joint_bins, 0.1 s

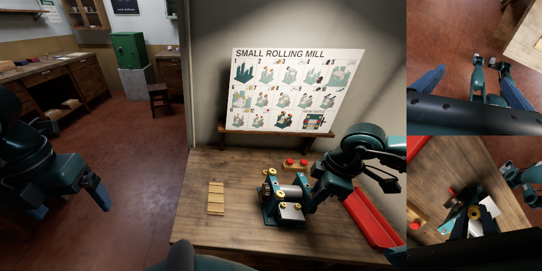R joints 55 90 -63 129 -95 84 165, 315 -365 150, 0 0 -100, -81 59 0, 24. L joints 141 61 -125 138 -66 81 -112, 290 221 270, -1 0 -100, 0 -100 0, 110. Torso joints 439. Base. Camera 115 -10 560, 78 -9 -61, -12 -99 0

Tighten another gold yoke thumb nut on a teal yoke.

128 128 128 128 128 128 128 89 128 128 128 128 128 128 128 255 128 128 128 128
